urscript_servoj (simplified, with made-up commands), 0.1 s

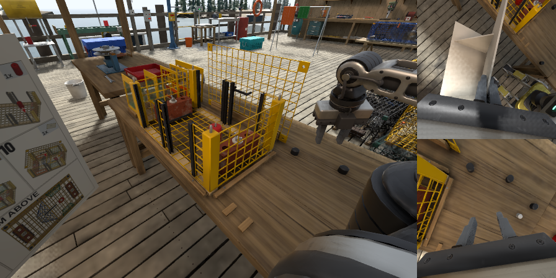R joints 82 119 -80 110 -98 89 42, 207 -600 925, 0 -22 -98, -77 -62 13, 44. L joints 117 43 -66 105 -62 104 18, 362 128 1178, 19 -29 -94, -83 -56 0, 3. Torso joints 347. Base. Head -40 36. Camera 107 -56 1236, 62 -52 -59, -64 -77 0
right: servoj([1.4326, 2.0753, -1.4027, 1.9168, -1.7066, 1.5558, 0.7282])
right: rq_move(152)
left: servoj([2.0370, 0.7580, -1.1560, 1.8324, -1.0801, 1.8065, 0.3057])
left: rq_move(249)
set_torso([0.347])
set_base([0.000, 0.000, 0.0000])
set_head([-0.6984, 0.6284])

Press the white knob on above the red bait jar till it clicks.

right: servoj([1.4517, 2.1604, -1.5385, 1.8326, -1.6479, 1.5013, 0.6091])
left: servoj([2.0384, 0.7580, -1.1558, 1.8342, -1.0814, 1.8072, 0.3065])
left: rq_move(255)
set_base([0.000, 0.000, -0.0001])
